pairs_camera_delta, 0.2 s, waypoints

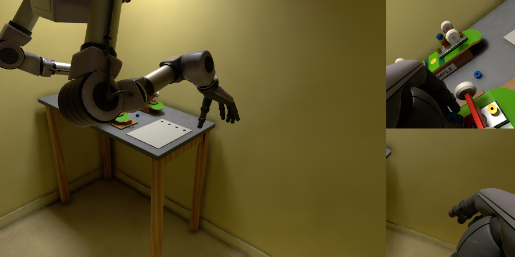R 68 -24 867, -8 90 43, 76 -22 61, 96, tips 15 -12 123, 26 105 124, 5 106 125, -16 106 122, -40 102 103. L -400 -132 1308, -9 90 43, -52 33 -79, 13, tips 15 -31 125, 22 -60 126, 5 -58 126, -11 -40 66, -27 -38 59. Base. Camera 1348, 8 -90 -43

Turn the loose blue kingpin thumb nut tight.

R: position x=-1 y=+0 z=+0 thumb thumb_x=+0 thumb_y=+0 thumb_z=+0 | L: position x=-2 y=+0 z=+0 rotation rx=-2.5 ry=+26.6 rz=+12.6 grip=-13 thumb thumb_x=+1 thumb_y=-10 thumb_z=-3 index index_x=+0 index_y=+6 index_z=-2 middle middle_x=+0 middle_y=+2 middle_z=-2 ring ring_x=+0 ring_y=+0 ring_z=-1 little little_x=+0 little_y=+0 little_z=+0
